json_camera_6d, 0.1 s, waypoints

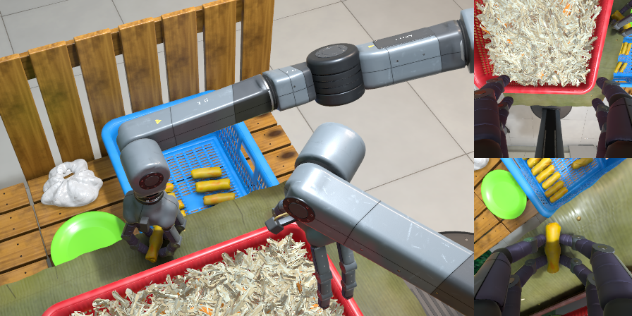R -178 183 1457, -2 63 78, 99 14 -9, 21, tips 22 -21 176, 22 20 175, -22 20 176, -22 -20 176. L 128 162 1137, -2 61 79, -40 -73 56, 151, tips 22 88 176, 22 -88 176, -22 -88 176, -22 88 176. Camera 1590, 2 -61 -79
{"right": {"position": [-0.178, 0.183, 1.457], "rotation": [0.163, -0.766, 0.622, 0.986, 0.140, -0.086], "gripper": 0.021, "thumb": [0.022, -0.021, 0.176], "index": [0.022, 0.020, 0.175], "middle": [-0.022, 0.020, 0.176], "ring": [-0.022, -0.020, 0.176]}, "left": {"position": [0.128, 0.162, 1.137], "rotation": [-0.917, 0.306, -0.257, -0.399, -0.727, 0.558], "gripper": 0.151, "thumb": [0.022, 0.088, 0.176], "index": [0.022, -0.088, 0.176], "middle": [-0.022, -0.088, 0.176], "ring": [-0.022, 0.088, 0.176]}}

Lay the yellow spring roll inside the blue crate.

{"right": {"position": [-0.178, 0.170, 1.441], "rotation": [0.162, -0.766, 0.622, 0.986, 0.140, -0.085], "gripper": 0.006, "thumb": [0.022, -0.019, 0.175], "index": [0.022, 0.016, 0.174], "middle": [-0.022, 0.016, 0.174], "ring": [-0.022, -0.016, 0.174]}, "left": {"position": [0.128, 0.162, 1.137], "rotation": [-0.917, 0.306, -0.257, -0.399, -0.728, 0.558], "gripper": 0.151, "thumb": [0.022, 0.088, 0.176], "index": [0.022, -0.088, 0.176], "middle": [-0.022, -0.088, 0.176], "ring": [-0.022, 0.088, 0.176]}}
